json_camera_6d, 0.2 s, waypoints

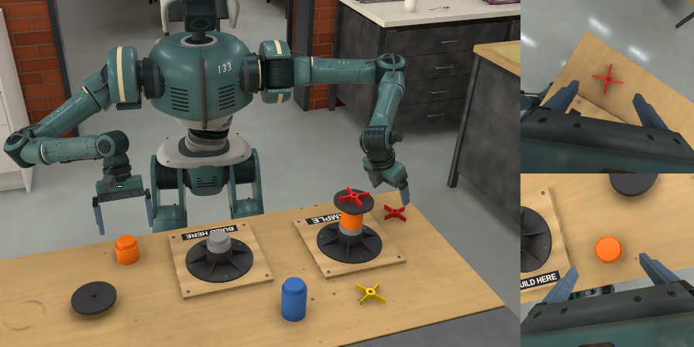R -337 131 1383, 11 97 20, -97 15 -20, 110. L 355 49 1499, 32 66 68, 60 42 -68, 98. Base. Camera 921, 0 -85 -53
{"right": {"position": [-0.337, 0.131, 1.383], "rotation": [0.221, 0.167, -0.961, -0.969, 0.151, -0.196], "gripper": 0.110}, "left": {"position": [0.355, 0.049, 1.499], "rotation": [0.735, -0.628, 0.255, 0.596, 0.421, -0.684], "gripper": 0.098}, "base": [0.000, 0.000, 0.000]}

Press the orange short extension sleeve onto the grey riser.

{"right": {"position": [-0.341, 0.136, 1.383], "rotation": [0.174, 0.159, -0.972, -0.982, 0.095, -0.161], "gripper": 0.110}, "left": {"position": [0.355, 0.049, 1.499], "rotation": [0.736, -0.627, 0.255, 0.596, 0.421, -0.684], "gripper": 0.098}, "base": [0.000, 0.000, 0.000]}
